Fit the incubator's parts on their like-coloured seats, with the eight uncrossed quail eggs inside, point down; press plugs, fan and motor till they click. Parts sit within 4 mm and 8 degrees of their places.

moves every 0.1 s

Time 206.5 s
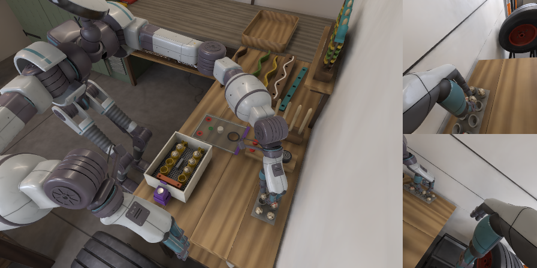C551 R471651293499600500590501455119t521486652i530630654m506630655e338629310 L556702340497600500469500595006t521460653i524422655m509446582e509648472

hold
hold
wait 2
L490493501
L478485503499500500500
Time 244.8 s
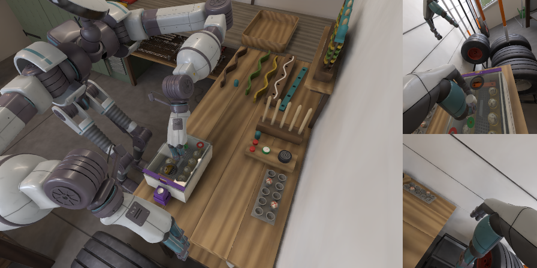C551 R471651293499600500590501455119t521486652i530630654m506630655e338630310 L476687377502600499495502600010t522463652i524421654m509445578e519618510

hold
hold
L500501500500500502500
L500503500499500503500
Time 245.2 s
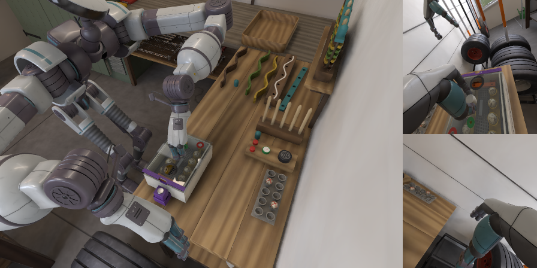C551 R471651293499600500590501455119t521486652i530630654m506630655e338630310 L476687377501600499495502600010t522463652i524421654m509445578e519619510

L500504501499500503500
L500503501499500502500
L499503500
L499504500t503482495
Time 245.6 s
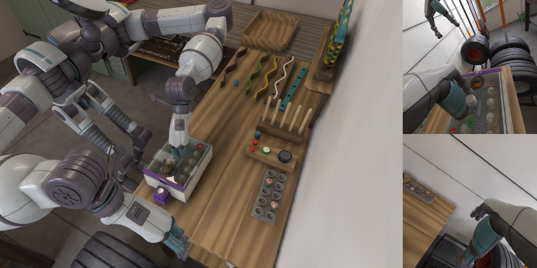C551 R471651293499600500590501455119t521486652i530630654m506630655e338630310 L476689377498600497495503600010t522463652i524421654m509445578e519621511

L500503500
L502501501
L503500501
hold
